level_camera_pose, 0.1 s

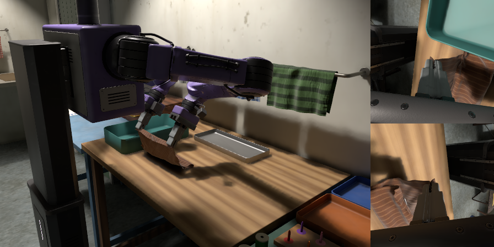R -50 417 1034, -47 81 -36, -64 -59 -50, 2. L -183 416 1204, -46 81 -36, 64 59 49, 2. Base. Camera 536, 0 32 95, 100 1 0
R487604508453581464436441450002 L454604551454581464564559549002 B500500500

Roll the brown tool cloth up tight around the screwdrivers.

R488604509453581464436441450004 L454604551454581464564559549004
